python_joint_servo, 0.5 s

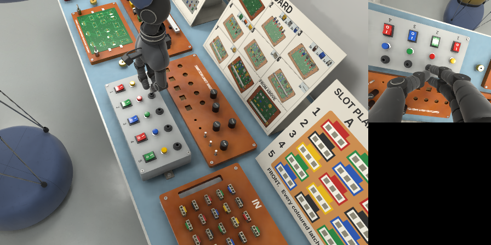R joints -26 130 14 114 -58 30 43, 626 -504 100, -6 7 -100, -4 100 7, 0, tips 0 -10 177, 15 8 179, -15 7 177. Torso joints 566. Base. Camera 393 -1055 779, 30 48 -83, 85 -52 1
arm.servo_j([-0.450, 2.270, 0.240, 1.992, -1.010, 0.522, 0.756])
arm.gripper.move(0.000)
arm.move_thumb(0.000, -0.010, 0.177)
arm.move_index(0.015, 0.008, 0.179)
arm.move_middle(-0.015, 0.007, 0.177)
torso.move(0.566)
base.move(0.000, 0.000, 0.000)

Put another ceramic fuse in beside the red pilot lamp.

arm.servo_j([-0.461, 2.267, 0.240, 1.992, -1.003, 0.512, 0.758])
arm.move_thumb(0.000, -0.006, 0.176)
arm.move_index(0.015, 0.003, 0.177)
